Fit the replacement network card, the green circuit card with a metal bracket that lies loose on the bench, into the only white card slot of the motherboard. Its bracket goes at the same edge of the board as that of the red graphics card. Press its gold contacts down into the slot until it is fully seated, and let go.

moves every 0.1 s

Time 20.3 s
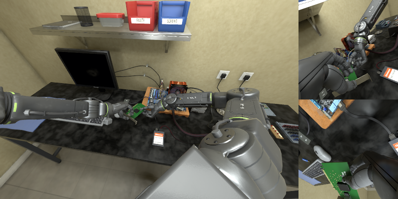C545 R485623354400493504493599487000t512535603i520542605m505543604r492536547l482535543e587568318 L471607331534594504444523420017t513475604i520446605m506445605r492466555l482467550e417523262

hold
hold
R501494506496504501500 L493489494e494494493
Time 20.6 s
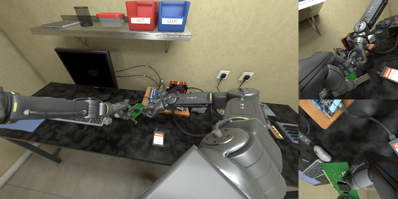C545 R485623354400493504493599487000t512535603i520542605m505543604r492536547l482535543e587568318 L470607331534594504444523420017t513475604i520446605m506445605r492466556l482467550e418523262

R503488514492507503500 L486479488e486487485
R504483523488510504500 L478473478e476483476
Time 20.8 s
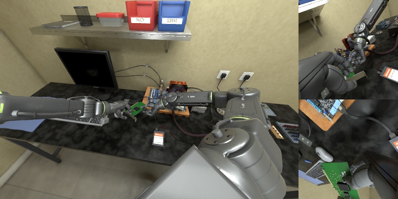C545 R486621357401492509490598482000t512535603i520542605m505543604r492536547l482535543e587568317 L468603329533594504444523420017t513475604i520446605m506445605r492466556l482467550e415521259

R504479527486512505500 L474476470e471483470
R504479530484514505500 L471481463e467488466
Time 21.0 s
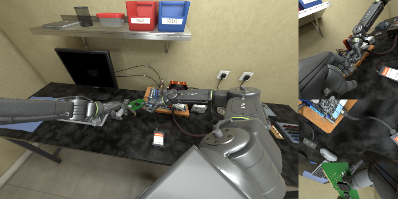C545 R487617362402490517486596474000t512535603i520542605m505543604r492536547l482535543e587567318 L463599324533594504444523420017t513475604i520446605m506445605r492466556l482467550e410518254

R505479531483515505500 L471487461
R505480531483515505500 L472491461
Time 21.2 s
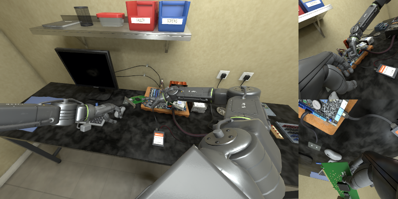C545 R488614368404490526481592466000t512535603i520542605m505543604r492536547l482535543e587567318 L458597317534594504444524420017t513475604i520446605m506445605r492466556l482467550e404516248

R505481530483515505500 L475495464
R505482529483515506500 L480497470
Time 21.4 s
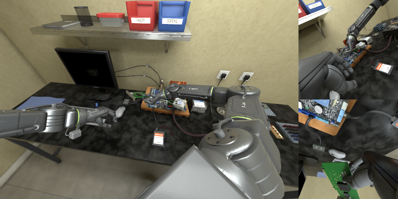C545 R489611374407490536475588459000t512535603i520542605m505543604r492536547l482535543e586566319 L454596311534594504444524420017t513475604i520446605m506445605r492466556l482467550e400514242

R505483528483515506500i493478487 L485498476
R505485526483515506500 L491499485
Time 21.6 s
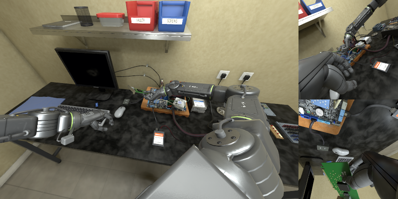C545 R490608379411491545468582453000t512535603i520542605m505543604r492536547l482535543e585566320 L452596308534594504444524420017t513475604i520446605m506445605r492466556l482467550e397514238

R505486525482515505500
R504488524482515505500
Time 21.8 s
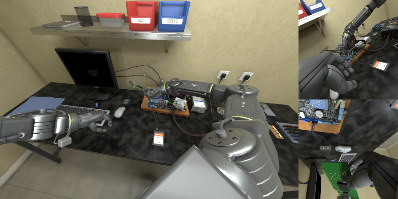C545 R491606384416494553461575447000t512535603i520542605m505543604r492536547l482535543e585566320 L451596307534594504444523420017t513475604i520446605m506445605r492466556l482467550e397513237

R504489524483515505500
R504490523483516505500
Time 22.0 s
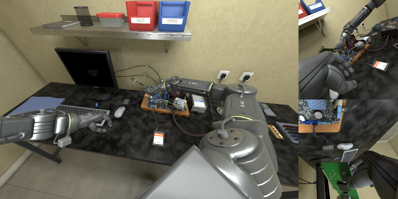C545 R491605389421497561454568443000t512535603i520542605m505543604r492536547l482535543e584566321 L451596307534594504444523420017t513475604i520446605m506445605r492466556l482467550e397513237

R504491522483516505500
R504492520483515505500
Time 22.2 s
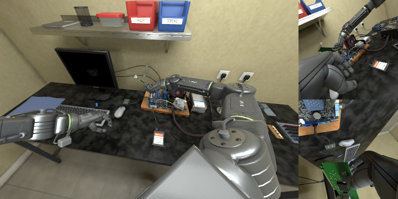C545 R492603393427502568447561441000t512535603i520542605m505543604r492536547l482535543e583566322 L451596307534594504444523420017t513475604i520446605m506445605r492466556l482467550e397513237

R504493520483515506500
R504495519483515506500
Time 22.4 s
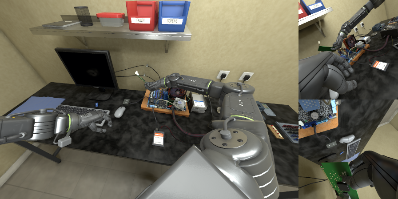C545 R493603397433507574440553440000t512535603i520542605m505543605r492536547l482535543e582566323 L451596307534594504444523420017t513475604i520446605m506445605r492466556l482467550e397513237

R504497518483515505500
R503497517483515505500
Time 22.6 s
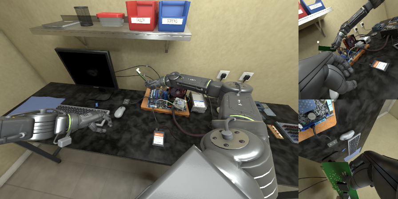C545 R494603401440513579433545441000t512535603i520542605m505543605r492536547l482535543e581565323 L451596307534594504444523420017t513475604i520446605m506445605r492466556l482467550e397513237

R503498516483515505500m498484490
R503500515483515506500
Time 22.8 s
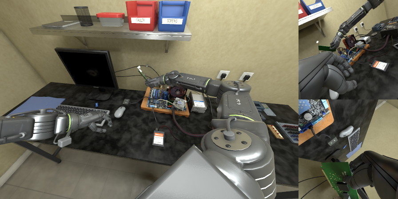C545 R495603404446520582426536443000t512535603i520542605m505543605r492536547l482535543e579565324 L451596307534594504444523420017t513475604i520446605m506445605r492466556l482467550e397513237

R504502515483515505500
R504503513483515505500
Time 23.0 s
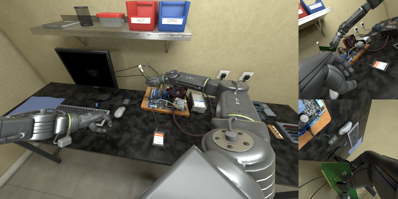C545 R496603407453527584420528446000t512535603i520542605m506543605r492536547l482535543e578565325 L451596307534594504444523420017t513475604i520446605m506445605r492466556l482467550e397513237

R504504513483515505500
R503506511483515505500
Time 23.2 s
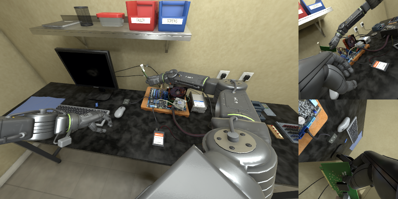C545 R497605409459534585415520451000t512535603i520542605m506543605r492536547l482535543e577564326 L451596307534594504444523420017t513475604i520446605m506445605r492466556l482467550e397513237

R503507511483515506500
R503508510483515505500
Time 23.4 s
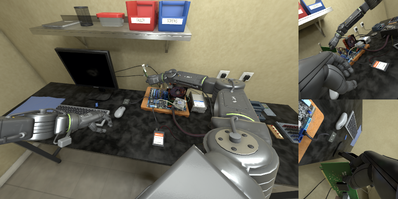C545 R497607411466542584410513457000t512535603i520542605m506543605r492536547l482535543e575564327 L451596307534594504444523420017t513475604i520446605m506445605r492466556l482467550e397513237

R503510509482515505500
R503511508482515505500
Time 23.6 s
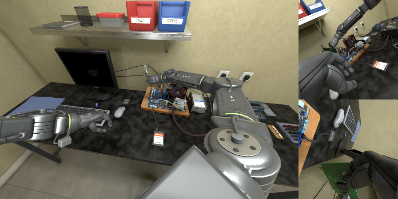C545 R498609413472550582407506464000t512535603i520542605m506543605r492536547l482535543e574563328 L451596307534594504444523420017t513475604i520446605m506445605r492466556l482467550e397513237

R504512508483515505500
R504514507483515505500
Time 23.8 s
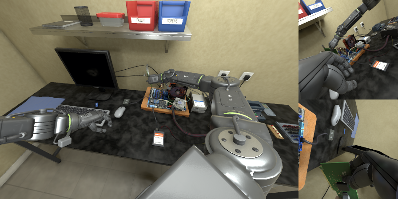C545 R499611415477557579404499473000t512535603i520542605m506543605r492536547l482535543e572563329 L451596307534594504444523420017t513475604i520446605m506445605r492466556l482467550e397513237

R503515506483515505500
R504516505483515505500
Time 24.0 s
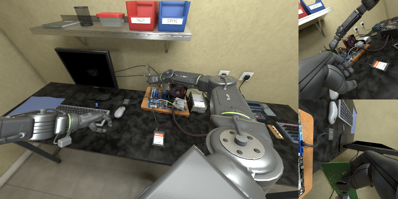C545 R500615416482565574402494482000t512535603i520542605m506543605r492536547l482535543e570563330 L451596307534594504444523420017t513475604i520446605m506445605r492466556l482467550e397513237

R503518504483515505500
R504519503483515505500
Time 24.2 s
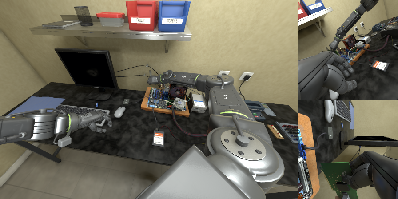C545 R501618416486572568401489491000t512535603i520542605m506543605r492536547l482535543e568562331 L451596307534594504444523420017t513475604i520446605m506445605r492466556l482467550e397513237

R503519502484514505500
R503520501487512504500
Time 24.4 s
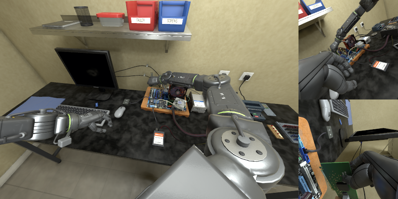C545 R501622417489578562401486501000t512535603i520542605m506543605r492536547l482535543e566563332 L451596307534594504444523420017t513475604i520446605m506445605r492466556l482467550e397513237

R503520500490509503500
R502514499
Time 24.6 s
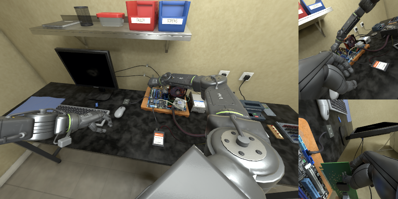C545 R502626417491581558401484507000t512535603i520542605m506543605r492536547l482535543e564564333 L451596307534594504444523420017t513475604i520446605m506445605r492466556l482467550e397513237

hold
R500500498500501500500
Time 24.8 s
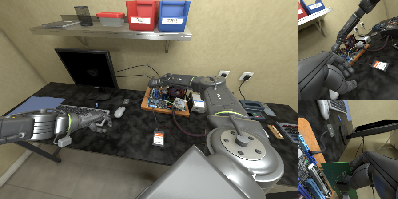C545 R502627417491582557402484508000t512535603i520542605m506543605r492536547l482535543e563565333 L451596307534594504444523420017t513475604i520446605m506445605r492466556l482467550e397513237

hold
hold
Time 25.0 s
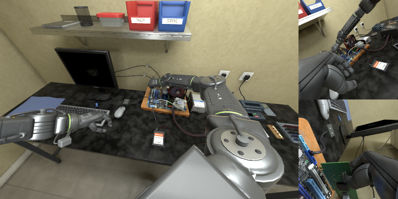C545 R502627417492582557402484508000t512535603i520542605m506543605r492536547l482535543e563565333 L451596307534594504444523420017t513475604i520446605m506445605r492466556l482467550e397513237

R500498498500500500500
R500499498501500500500
R501500498503502500500
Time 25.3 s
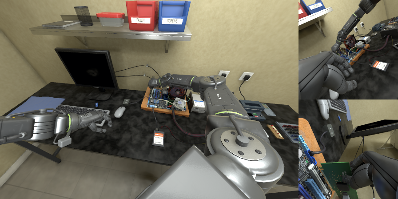C545 R502627417492582557402484508000t512535603i520542605m506543605r492536547l482535543e563565333 L451596307534594504444523420017t513475604i520446605m506445605r492466556l482467550e397513237

R501501497504503500500
R502503497506504500500t508535477i493478487m498483489
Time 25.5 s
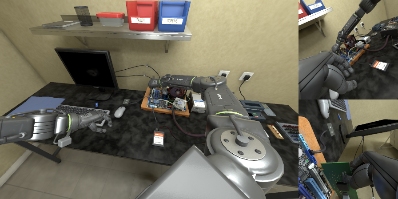C545 R502627417493580559402484510000t512535603i520542605m506543605r492536547l482535543e564565332 L451596307534594504444523420017t513475604i520446605m506445605r492466556l482467550e397513237

R501504497506504500500
R501504497506504500500
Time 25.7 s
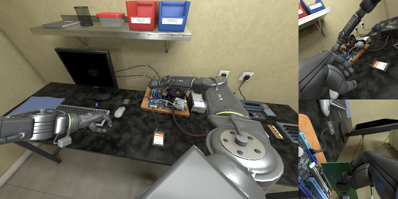C545 R503628417494578562402484511000t512535603i520542605m505543605r492536547l482535543e565565332 L451596307534594504444523420017t513475604i520446605m506445605r492466556l482467550e397513237

R500504497504503500500
R500506498
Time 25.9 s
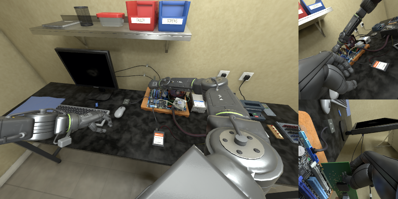C545 R503629417495576564402483513000t512535603i520542605m505543605r492536547l482535543e566566332 L451596307534594504444523420017t513475604i520446605m506445605r492466556l482467550e397513237

R500506498
R500503498501500500500
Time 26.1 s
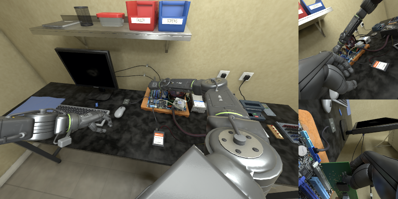C545 R503631417496576565402483513000t512535603i520542605m505543605r492536547l482535543e565567331 L451596307534594504444523420017t513475604i520446605m506445605r492466556l482467550e397513237

hold
hold
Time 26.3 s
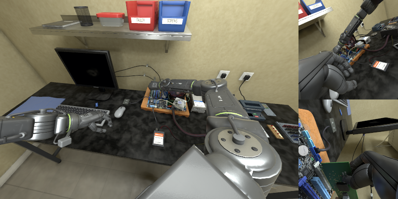C545 R503631417496576565402483513000t512535603i520542605m505543605r492536547l482535543e565567331 L451596307534594504444523420017t513475604i520446605m506445605r492466556l482467550e397513237

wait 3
R499498499
hold
R499497498
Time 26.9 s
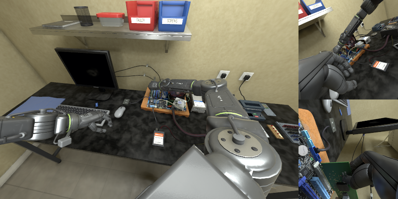C545 R503631417496576565402483513000t512535603i520542605m505543605r492536547l482535543e565567331 L451596307534594504444523420017t513475604i520446605m506445605r492466556l482467550e397513237

hold
R500498498
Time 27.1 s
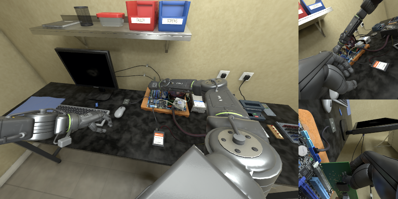C545 R503631417496576565402483513000t512535603i520542605m505543605r492536547l482535543e565567331 L451596307534594504444523420017t513475604i520446605m506445605r492466556l482467550e397513237

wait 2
R500498498500499499500
hold
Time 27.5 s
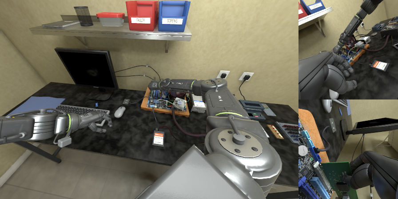C545 R503631417496576565402483513000t512535603i520542605m505543605r492536547l482535543e565567331 L451596307534594504444523420017t513475604i520446605m506445605r492466556l482467550e397513237

R501499499500499499500
R501500499
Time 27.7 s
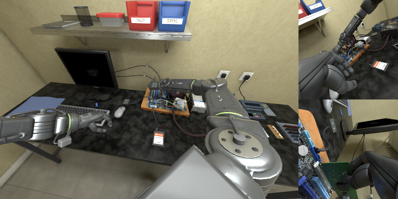C545 R503631417496576565402484512000t512535603i520542605m505543605r492536547l482535543e565567331 L451596307534594504444523420017t513475604i520446605m506445605r492466556l482467550e397513237

hold
hold
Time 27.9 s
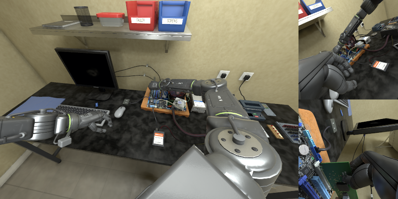C545 R503631417496576565402484512000t512535603i520542605m505543605r492536547l482535543e565567331 L451596307534594504444523420017t513475604i520446605m506445605r492466556l482467550e397513237

hold
R499499498
R498500498
hold
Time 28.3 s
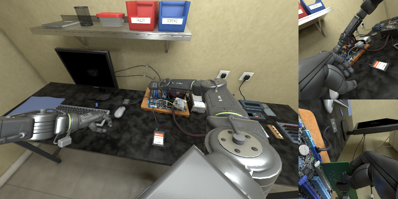C545 R503631417496576565402484512000t512535603i520542605m505543605r492536547l482535543e565567331 L451596307534594504444523420017t513475604i520446605m506445605r492466556l482467550e397513237

R498500499
R498500499
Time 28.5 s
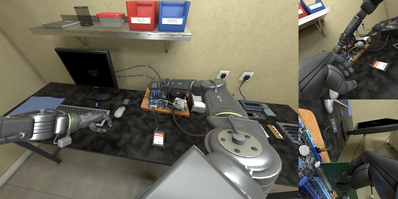C545 R503631417496576565402484512000t512535603i520542605m505543605r492536547l482535543e565568331 L451596307534594504444523420017t513475604i520446605m506445605r492466556l482467550e397513237

R498501499
hold
